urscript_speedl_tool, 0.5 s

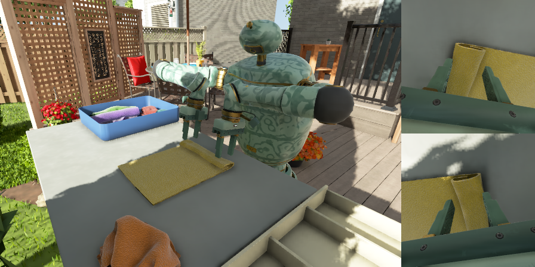R -38 378 865, -14 98 -11, 71 18 68, 49. L 87 379 720, -13 99 -11, -75 -17 -64, 52. Base. Camera 1232, 0 39 92, 100 -1 0

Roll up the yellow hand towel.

speedl(in_tool([-0.002, 0.023, 0.058, -0.04, 0.00, 0.00]), a=5) # right
rq_move(142) # right
speedl(in_tool([-0.002, -0.022, 0.059, 0.03, 0.00, -0.01]), a=5) # left
rq_move(134) # left
set_base([0.000, 0.000, 0.000])
